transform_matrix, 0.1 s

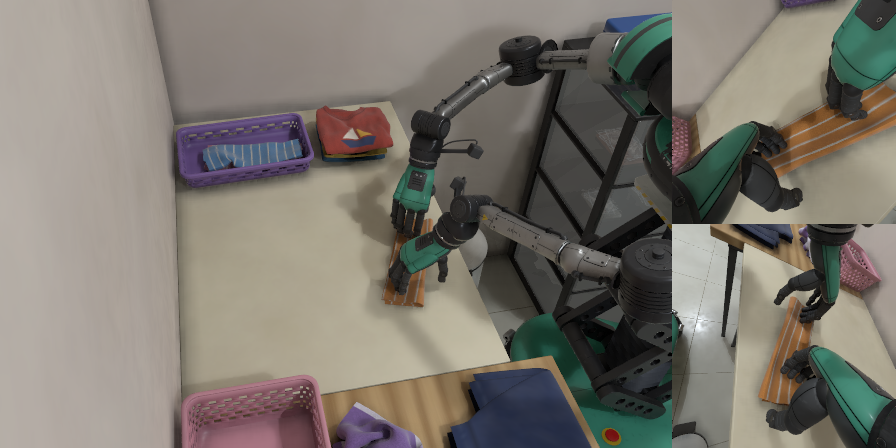R 527 -196 784, -13 -17 -98, 55 81 -22, 55, tips 15 12 125, 21 82 125, 4 82 125, -13 82 121, -28 84 109. L 572 -34 783, -17 5 -99, -95 26 17, 62, tips 15 -8 124, 21 -85 125, 3 -85 125, -12 -86 121, -27 -87 110. Base. Camera 918 780 1772, -14 -70 -69, -98 20 0
right matrix: -0.827 0.548 -0.126 0.527 0.562 0.808 -0.174 -0.196 0.006 -0.215 -0.977 0.784; gripper: 0.055; thumb: 0.015 0.012 0.125; index: 0.021 0.082 0.125; middle: 0.004 0.082 0.125; ring: -0.013 0.082 0.121; little: -0.028 0.084 0.109
left matrix: -0.265 -0.950 -0.166 0.572 -0.964 0.261 0.045 -0.034 0.000 0.173 -0.985 0.783; gripper: 0.062; thumb: 0.015 -0.008 0.124; index: 0.021 -0.085 0.125; middle: 0.003 -0.085 0.125; ring: -0.012 -0.086 0.121; little: -0.027 -0.087 0.110
base: 0.000 0.000 0.000

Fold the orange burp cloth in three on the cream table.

right matrix: -0.780 0.610 -0.139 0.518 0.625 0.763 -0.164 -0.195 0.006 -0.215 -0.977 0.782; thumb: 0.015 0.013 0.124; index: 0.021 0.083 0.125; ring: -0.013 0.081 0.121; little: -0.027 0.084 0.109
left matrix: -0.331 -0.929 -0.163 0.578 -0.943 0.326 0.057 -0.038 0.000 0.173 -0.985 0.782; gripper: 0.063; thumb: 0.015 -0.009 0.124; index: 0.021 -0.086 0.125; middle: 0.003 -0.086 0.126; ring: -0.012 -0.085 0.122
